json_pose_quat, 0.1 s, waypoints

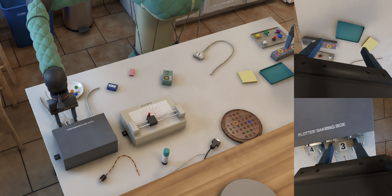R 677 -868 63, 34 1 -94, 0 -100 -1, 54. L 780 217 202, 0 0 -100, 0 -100 0, 110. Camera 1607 -1050 1283, -57 33 -75, 46 89 5
{"right": {"position": [0.677, -0.868, 0.063], "rotation": [0.005, -0.985, 0.003, -0.171], "gripper": 0.054}, "left": {"position": [0.780, 0.217, 0.202], "rotation": [0.001, -1.000, 0.000, 0.000], "gripper": 0.110}}

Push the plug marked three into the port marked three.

{"right": {"position": [0.688, -0.868, 0.063], "rotation": [0.001, -0.983, 0.005, -0.183], "gripper": 0.044}, "left": {"position": [0.781, 0.216, 0.201], "rotation": [0.001, -1.000, -0.001, 0.001]}}
